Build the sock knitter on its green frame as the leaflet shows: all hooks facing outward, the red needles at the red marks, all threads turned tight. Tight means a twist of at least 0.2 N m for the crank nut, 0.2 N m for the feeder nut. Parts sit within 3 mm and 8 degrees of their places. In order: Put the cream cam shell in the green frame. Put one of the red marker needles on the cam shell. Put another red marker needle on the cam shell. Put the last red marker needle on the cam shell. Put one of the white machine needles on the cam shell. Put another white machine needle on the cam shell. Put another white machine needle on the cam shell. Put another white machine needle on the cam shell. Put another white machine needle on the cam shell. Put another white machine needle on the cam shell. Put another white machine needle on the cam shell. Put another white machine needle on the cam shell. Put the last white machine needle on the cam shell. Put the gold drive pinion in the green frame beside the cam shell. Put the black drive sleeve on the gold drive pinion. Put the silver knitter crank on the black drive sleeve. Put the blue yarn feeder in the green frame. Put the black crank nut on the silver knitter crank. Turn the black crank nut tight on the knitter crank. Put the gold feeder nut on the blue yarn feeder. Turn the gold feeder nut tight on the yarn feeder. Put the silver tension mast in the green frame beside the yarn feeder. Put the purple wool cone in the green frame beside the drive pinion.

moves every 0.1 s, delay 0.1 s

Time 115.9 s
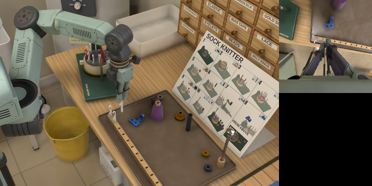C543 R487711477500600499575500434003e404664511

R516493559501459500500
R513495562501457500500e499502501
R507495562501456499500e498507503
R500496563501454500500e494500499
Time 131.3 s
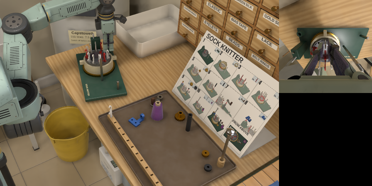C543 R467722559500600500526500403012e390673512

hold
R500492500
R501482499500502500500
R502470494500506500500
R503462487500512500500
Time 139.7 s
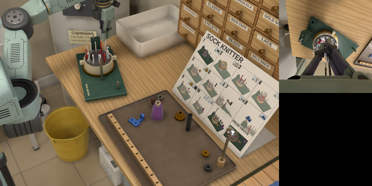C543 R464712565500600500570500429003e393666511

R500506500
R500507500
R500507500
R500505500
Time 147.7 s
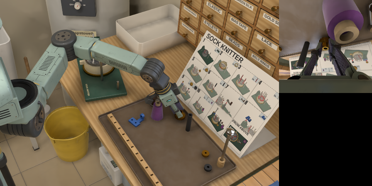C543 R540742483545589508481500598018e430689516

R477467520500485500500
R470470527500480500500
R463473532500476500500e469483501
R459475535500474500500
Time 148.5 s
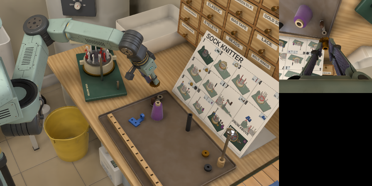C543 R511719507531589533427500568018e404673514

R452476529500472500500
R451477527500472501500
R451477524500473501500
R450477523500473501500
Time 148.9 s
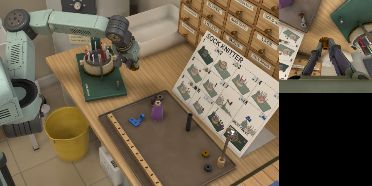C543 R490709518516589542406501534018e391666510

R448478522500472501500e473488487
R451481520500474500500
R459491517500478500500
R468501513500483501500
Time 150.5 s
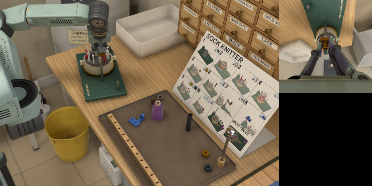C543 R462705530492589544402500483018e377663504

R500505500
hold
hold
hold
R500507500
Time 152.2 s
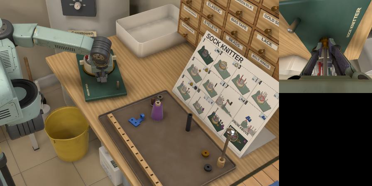C543 R462740530492589545402500483018e376677509

hold
hold
R500501498500500500514
hold
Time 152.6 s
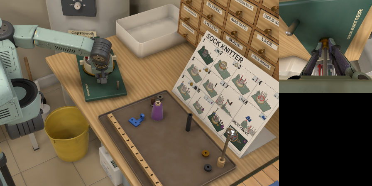C543 R462741530492589545402500483018e376679509

R500500500
hold
hold
hold
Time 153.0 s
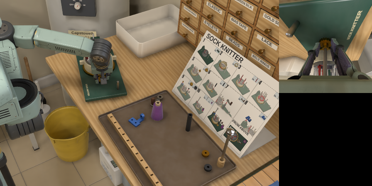C543 R462742530492589545402500483032e376679509

R500491500
R500481500
R500467500
R501456500
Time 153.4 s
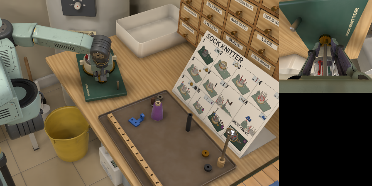C543 R462734530492589545402500483032e376675508

R501448500
R502445499499501500500
R508446496e510479495
R516452492498501500500
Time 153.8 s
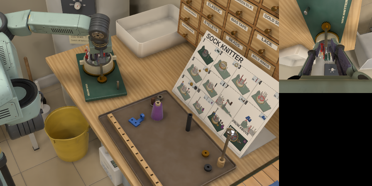C543 R463711529493589544401501484032e377665505

R528461486496503500500
R538472480495504500503e540492510
R546488476494505500500e547498512
R550501474493505499500e548500510
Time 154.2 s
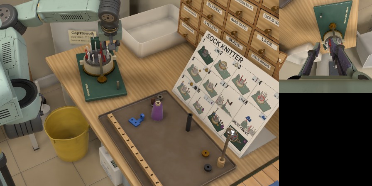C543 R478698521496593538401500489035e393661508

R551508472493505499500e549502507
R551512470493505499500
R551514469493506499500
R550514467493506499500
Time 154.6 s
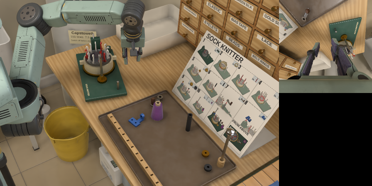C543 R500703509499596528400500497035e414662510

R548514466493506500500
R547515465492506500500
R545515464492505499500
R544515462493505499500
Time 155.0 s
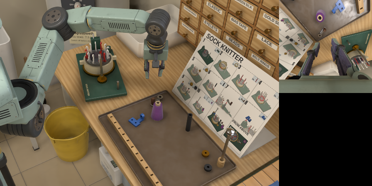C543 R520709494500599517400499505035e435666508

R544514461493506500500
R543514460493506500500
R542515460493505500500
R538516463493505500500
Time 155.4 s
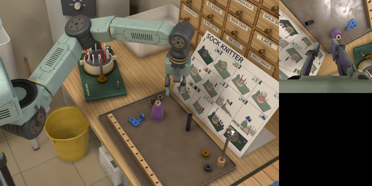C543 R539715477500600507401499512035e455670502

R532520469494504500500
R524522477496503499500
R514520487498502499500
R505514495
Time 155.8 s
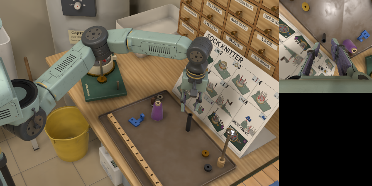C543 R549723467499600501402499517035e465676496

R502507499
hold
hold
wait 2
R499505500
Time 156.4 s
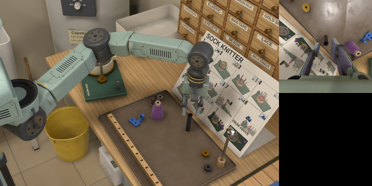C543 R550725467500600500402500517035e466677497

R499511500
R499517501
R500521500
R500518500
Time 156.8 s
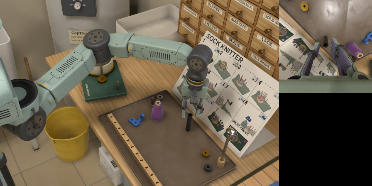C543 R550731467500600500402500517035e465680498

R500511500
hold
hold
R500500500499500500465
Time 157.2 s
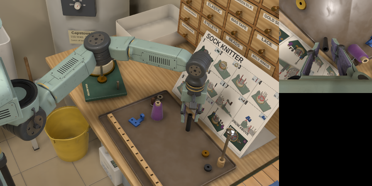C543 R550735467500600500402500517035e465682498

hold
hold
hold
hold
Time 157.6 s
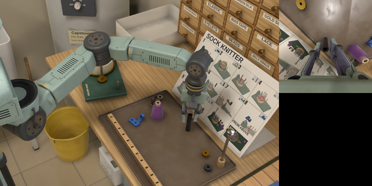C543 R550735467500600500402500517022e465682498

hold
hold
hold
hold
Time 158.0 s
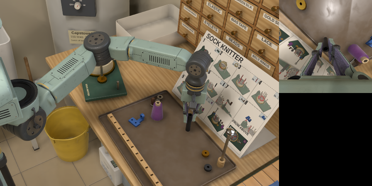C543 R550735467500600500402500517015e465682498

hold
R500492500
R500481500
R498467502
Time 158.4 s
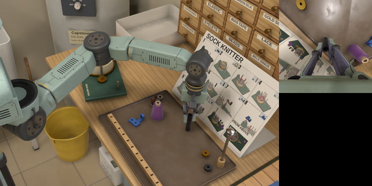C543 R550732467500600500402500517015e465680498

R496456504
R491451509
R485452515
R477457524
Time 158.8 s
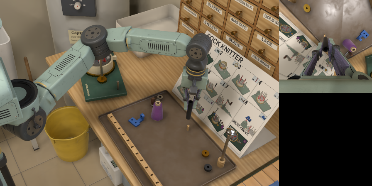C543 R547714469501600500402501518015e461671497

R470464530
R465473535
R462481538
R459487539
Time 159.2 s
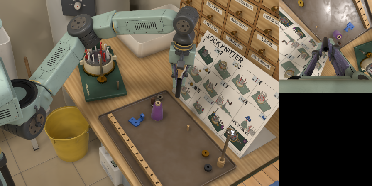C543 R535700481501600500402501517015e451666502

R456489540
R457491539
R456491538
R454491536e456497508
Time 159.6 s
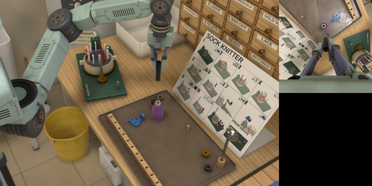C543 R515695499501600500402501517015e428665510

R452491535e451490503
R450491534e452492501
R451491532e457498500
R451492531e458501499
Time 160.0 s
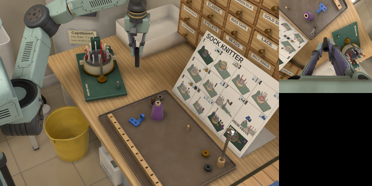C543 R494691514501600500402501517015e408663511

R449491530e455492492
R449492529e457490489
R453495526e463498491
R460502523
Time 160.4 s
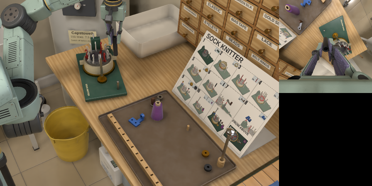C543 R473687526501600500402501517015e389662507

R469509518
R483512510e485505497
R493512504e491500497
R498507501e496498498
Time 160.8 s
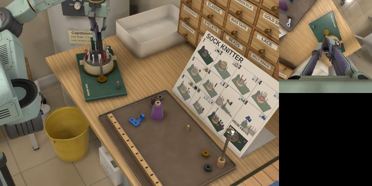C543 R461691533500600499402500517015e382664506

hold
hold
hold
R501502500
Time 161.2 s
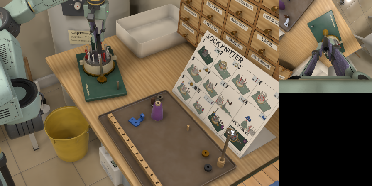C543 R461692533500600500402500517015e381664506

R501504500
R500506500499500500500
R500506500
R500506500
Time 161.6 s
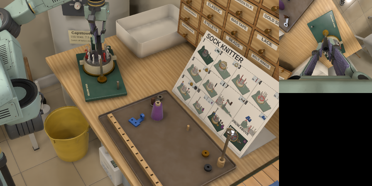C543 R461694533500600499402500517015e381665506

R500505500
R500503500
hold
hold
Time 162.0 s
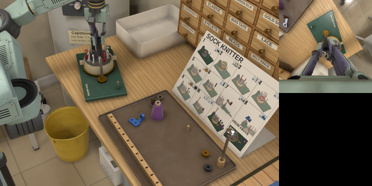C543 R461696533500600499402500517015e381666507

R500507500
R500516500
R500526500
R500532500
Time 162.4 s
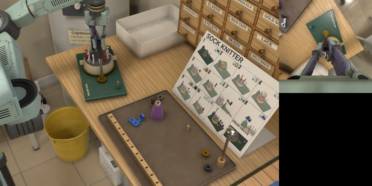C543 R461702533500600499402500517015e379669507

R500536500e493511501
R500535500e492501497
R500533500e493501497
R500529500
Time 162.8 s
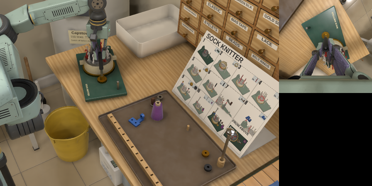C543 R461717533500600499402500517015e376671507

R500522500
R500513499
hold
hold
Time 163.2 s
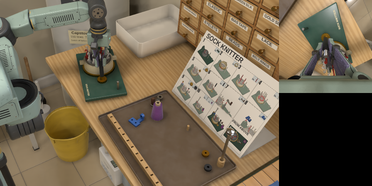C543 R461723533500600499402500517015e376674508

hold
R500500500500500500514
hold
hold
R500500500
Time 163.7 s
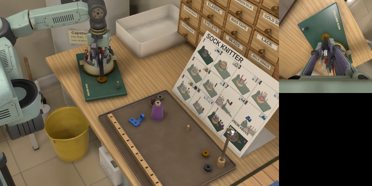C543 R461723533500600499402500517026e376675507

hold
hold
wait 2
R500491500
R500480499
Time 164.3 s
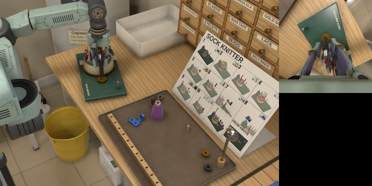C543 R461722533500600499402500517029e376674507

R502466497500496500500
R505457495500490500500
R510457489500480501500
R515465483500471501503e515479497
